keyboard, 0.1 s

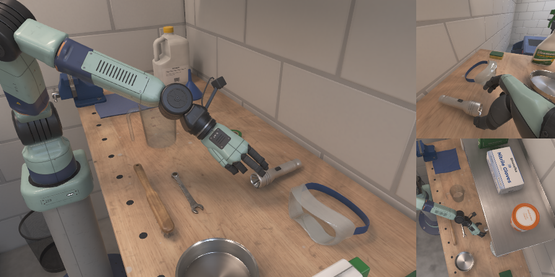R 97 425 609, 52 79 33, 54 0 -84, 67, tips 15 6 125, 24 88 125, 6 88 125, -10 40 66, -21 39 60. Camera 518, -1 51 86, 100 2 0

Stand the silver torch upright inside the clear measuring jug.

> d4 f10 w2 x4 thumb 0 6 0 index 0 -2 0 middle 0 -2 0
